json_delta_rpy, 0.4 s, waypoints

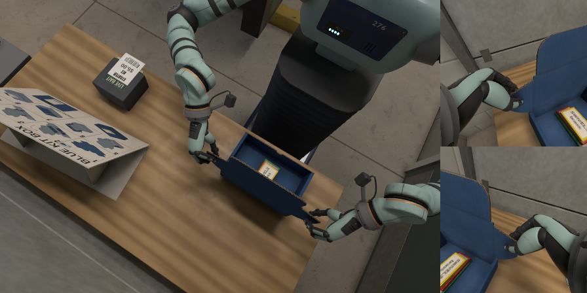R 535 -136 1025, -2 57 -82, 100 1 -2, 1, tips 13 30 105, 18 43 106, 3 44 106. L 535 142 1025, -1 -57 -82, -100 -1 2, 7, tips 13 -28 104, 17 -49 105, 3 -46 105. Base. Camera 704 -40 1732, -27 -13 -95, -54 84 4

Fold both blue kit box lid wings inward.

{"right": {"position": {"x": -11.4, "y": 1.8, "z": -0.6}, "rotation": {"roll": -0.3, "pitch": 0.2, "yaw": -16.2}, "grip": 0.00, "thumb": {"thumb_x": 1.8, "thumb_y": 20.8, "thumb_z": -9.2}, "index": {"index_x": -1.7, "index_y": -14.9, "index_z": -6.6}, "middle": {"middle_x": 1.0, "middle_y": -4.5, "middle_z": -3.3}}, "left": {"position": {"x": -10.8, "y": -2.3, "z": -0.5}, "rotation": {"roll": 0.4, "pitch": -0.2, "yaw": 15.9}, "grip": 0.00, "thumb": {"thumb_x": 0.0, "thumb_y": -4.2, "thumb_z": 0.0}, "index": {"index_x": 0.0, "index_y": 5.1, "index_z": 0.0}, "middle": {"middle_x": 0.0, "middle_y": 3.4, "middle_z": 0.0}}, "base": {"forward": 0.2, "left": -0.3, "turn_left": 0.0}}
